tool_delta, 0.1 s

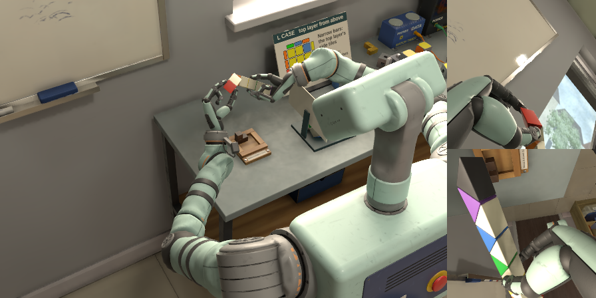R 78 845 1087, -95 -6 30, -24 75 -62, 12, tips 14 22 104, 13 55 105, 5 38 52. L 13 809 1029, 59 -45 67, 77 55 -31, 12, tips 13 -22 104, 13 -55 106, 5 -38 53. Base. Camera 1850, 0 71 71, 100 0 0

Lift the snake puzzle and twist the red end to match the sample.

R498495511515498504488t499512497i502488497m500500500 L500492507518499497488t500489497i502513496m500500500 B500500500
